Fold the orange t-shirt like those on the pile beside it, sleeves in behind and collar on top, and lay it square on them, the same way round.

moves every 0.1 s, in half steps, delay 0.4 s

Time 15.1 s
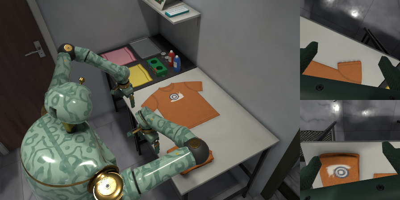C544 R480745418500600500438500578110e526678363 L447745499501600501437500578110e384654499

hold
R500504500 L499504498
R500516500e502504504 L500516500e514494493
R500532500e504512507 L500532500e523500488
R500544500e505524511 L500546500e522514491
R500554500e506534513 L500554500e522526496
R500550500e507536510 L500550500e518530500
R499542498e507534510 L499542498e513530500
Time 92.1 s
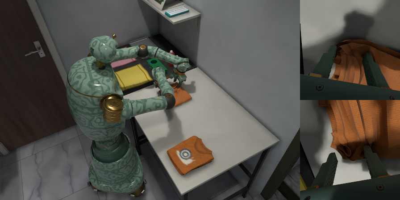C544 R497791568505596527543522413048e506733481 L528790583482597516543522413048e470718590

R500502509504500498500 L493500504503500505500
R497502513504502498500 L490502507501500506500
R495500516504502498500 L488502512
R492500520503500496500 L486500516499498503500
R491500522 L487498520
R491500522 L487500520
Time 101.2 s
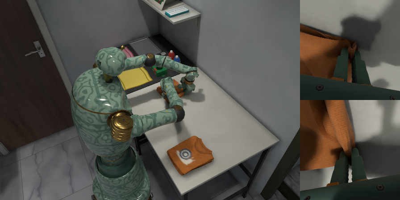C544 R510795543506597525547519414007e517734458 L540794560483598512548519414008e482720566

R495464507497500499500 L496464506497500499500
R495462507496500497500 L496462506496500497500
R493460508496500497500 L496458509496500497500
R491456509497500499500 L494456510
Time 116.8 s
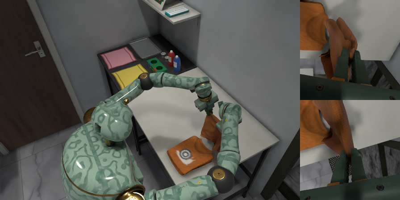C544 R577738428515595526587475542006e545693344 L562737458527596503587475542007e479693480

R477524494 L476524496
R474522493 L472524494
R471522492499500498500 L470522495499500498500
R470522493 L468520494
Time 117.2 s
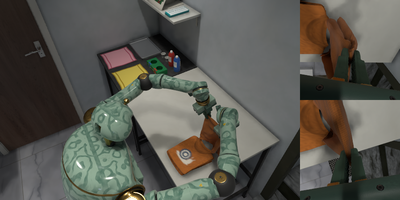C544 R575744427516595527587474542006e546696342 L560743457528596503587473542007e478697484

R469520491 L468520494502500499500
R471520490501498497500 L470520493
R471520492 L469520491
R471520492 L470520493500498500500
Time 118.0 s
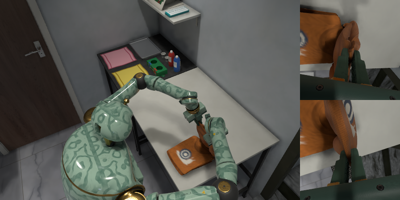C544 R564754425518594528586471542006e548701336 L548753455530595504586471542007e471702492

R478516491 L476516492
R478514491 L479514493499500498500
R480512492 L480514492
R482512491 L483512493
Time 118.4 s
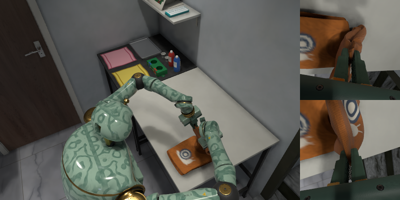C544 R558758423518594528586471542006e549703334 L542757453531595505586470542007e468704495

R487510491 L486508494
R493504495 L489504496
hold
hold
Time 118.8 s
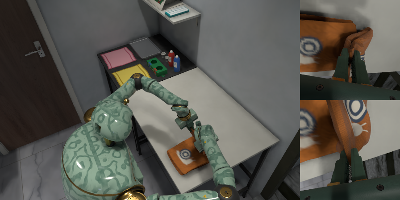C544 R553762421519594529585470543006e549705333 L538761451532595505585469542007e466706497

hold
R491502496 L494500496
R485504492 L485502492
R479504490 L478504491
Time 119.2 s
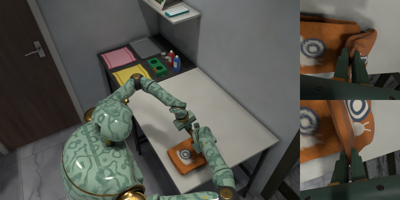C544 R551763420519594529585470543006e549705332 L536762450531595505585470542007e466707497

R476506487 L475506490
R475508486 L474508488
R473510487 L473510487
R473510487 L473510487
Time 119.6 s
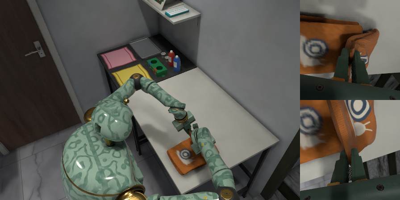C544 R549764419519594529585470543006e549705331 L534763449531595505585470542007e466707497

R473510487 L471512487
R476512487 L474512488
R479512488 L477510489
R479510490 L479510490
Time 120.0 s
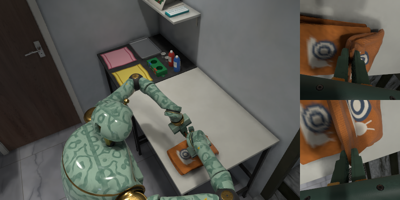C544 R544766417519594529585470543006e549706330 L529765447532595505585469542007e464708499

R482508491 L483508493
hold
hold
hold
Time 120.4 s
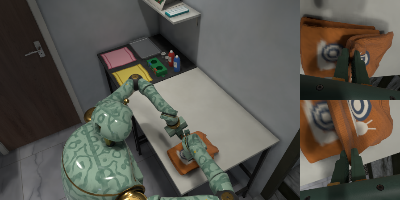C544 R539768414519594529585470543006e549707329 L524767444531595505585470542007e463709499

hold
hold
hold
R494502496 L494504496
R489506492 L488506495
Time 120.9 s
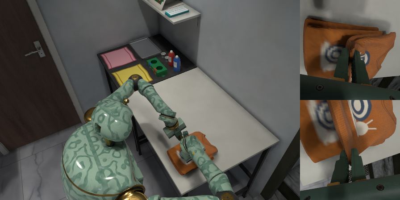C544 R538769413519594529585470543006e549708329 L522768443531595505585470542007e463710499

R484510490 L483508493
R482510491 L482510491
R482512491 L482512491e500500500
R481514489 L479514490
R480516487 L479516488
R479516488 L479516488
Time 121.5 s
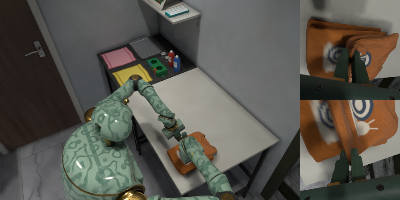C544 R536771412519594529585470543006e549709328 L520770442531595505585470542007e463711500

R481518489 L479518490
R481520489 L480518492
R481518489 L480518492
R482518491 L482518491
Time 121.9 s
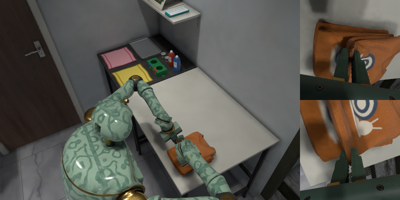C544 R532774410519594529585470543006e549710328 L516773440532595505585470542007e463712499

R485518492 L485520492
R487518493 L486518494
R490516494 L488514495
R490512494 L491512496
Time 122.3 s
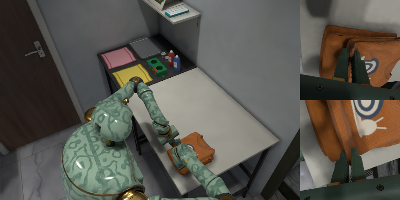C544 R528778408519594529585470543006e549713328 L512777438531595505585470542007e463714499

R494508496 L495508498
hold
hold
L497500499
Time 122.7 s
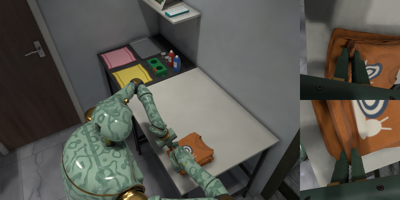C544 R525782407519594529585469543006e549715328 L510781437531595505585470542007e463717499

hold
hold
hold
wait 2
R496498497500500500509 L497500499500498500508
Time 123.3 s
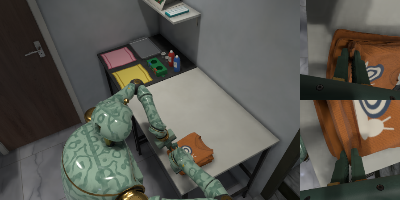C544 R524783406519594529585469543006e549716329 L509782436532595505585469542007e463718499

R494498496500500500520 L495498498500498500519
R491498496498500501500 L491498496499500503500
R488498495497500504512 L488498495499500503512
R487498495498500505500 L486498494497500504500
R486498494498500505513 L486498494496500506513
R486498494496500506500 L487496493496500506500
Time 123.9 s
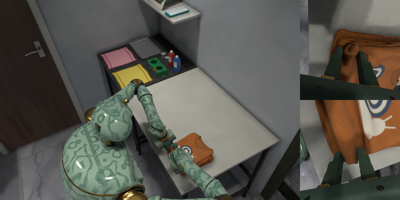C544 R524783406519594529585470542026e549716328 L508782436531595505585470543026e463718499

R487496493496500506508 L487494493498500505508
R488490495498500505500 L488490495498500505500
R488482495498500505504 L489484496498500505504
R491472496497500504500 L492472497498500505500e499478503
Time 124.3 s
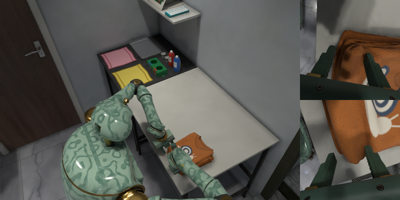C544 R521783405516595527586473543051e549716328 L505782435528596503586474543051e463718499

R496462497497500504500 L496462497497500504500e499472503
R499452498497500504500 L499452498497500504500
R500450500497500504500 L500450500498500505500
R500466500499500503500 L500466500
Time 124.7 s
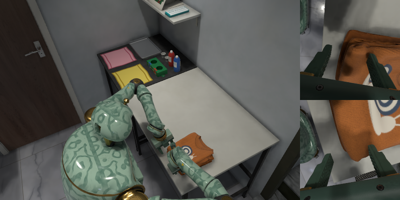C544 R519780403512596525587478543063e549715328 L503779434524597502587478544063e463717499

R498486501501500502503 L500488500500500500503
L500498500500500500500
R500500500
hold
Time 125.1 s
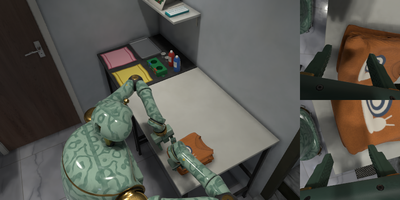C544 R518770403510597523588481544063e549710328 L503769433521598500588481544063e463711500

hold
hold
R503486487496500502504 L494486510501500502504
R506472477494500501510 L486474521500500504510
R509462469492500502500 L482464527499500507500
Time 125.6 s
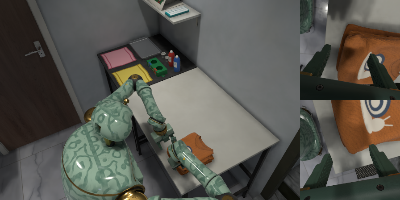C544 R519770403509597524588481544066e549709327 L503769433521598500588481544066e463710500

R511458463491500504507 L478458533500500509507
R515456459491500504500 L478456538500500509500
R516454456490502503508 L477456538500500509508
R514454453488502504500 L474456542501500511500
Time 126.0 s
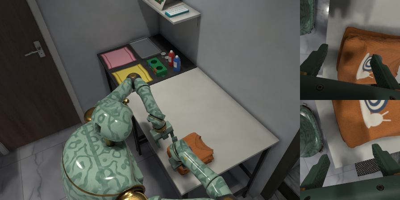C544 R520766400508597521588483544076e549707325 L501765436519598500588483544076e461708501

R514456453487502506508 L474458542501500511508
R517462454487502506500 L474464542501500511500
R517468454488500504506 L476468541503500510506
R514472457490500503500 L477472538502500508500
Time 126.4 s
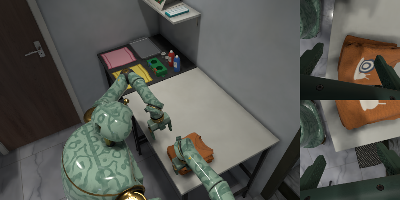C544 R523756391506599514589488544091e548700317 L496756444512599499589489544091e452703506

R512476461490502503504 L478478533500500509504
R513480467490502503500 L481482529500500509500
R511484472493500504500 L486486525
R505490484496500502500 L491492513502500504500
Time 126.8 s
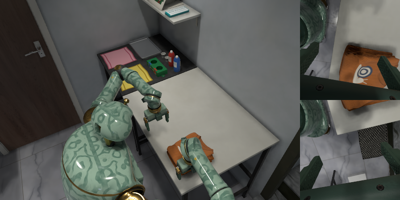C544 R527748381502600506589495545105e545695308 L491748453505600500590495544105e443699509

hold
hold
hold
L500498500
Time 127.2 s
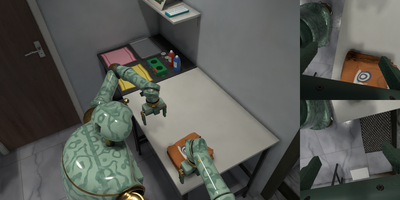C544 R529745375500600501590500544109e543693303 L487745459501600499590500544109e436697510

hold
hold
hold
hold
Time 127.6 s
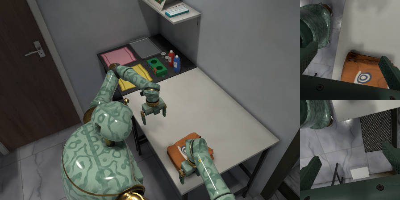C544 R529744374500600500590500544109e543692302 L487745460500600500590500544109e436696510

hold
hold
hold
hold
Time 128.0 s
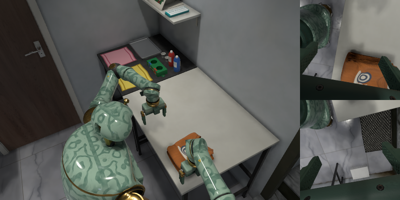C544 R529744374500600500590500544109e543692302 L487744460500600500590500544109e436696510

hold
hold
hold
hold
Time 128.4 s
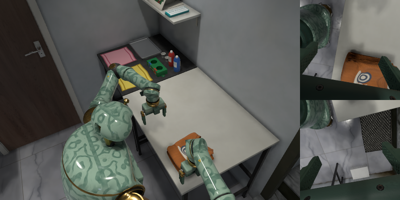C544 R529744374500600500590500544109e543692302 L487744460500600500590500544109e436696510

done
